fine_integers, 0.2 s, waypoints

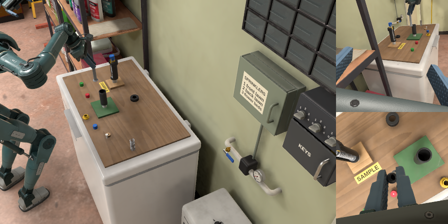R 361 -459 226, 34 -33 -88, -69 -73 0, 13. L 438 229 277, 7 -99 -7, -91 -4 -41, 110. Base. Camera -461 -1615 1142, 57 48 -66, 65 -76 1
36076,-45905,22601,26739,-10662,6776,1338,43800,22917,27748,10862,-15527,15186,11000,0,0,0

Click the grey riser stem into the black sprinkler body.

32676,-49291,22775,26262,-11567,6585,0,43798,22915,27735,10869,-15528,15185,11000,-1,0,1
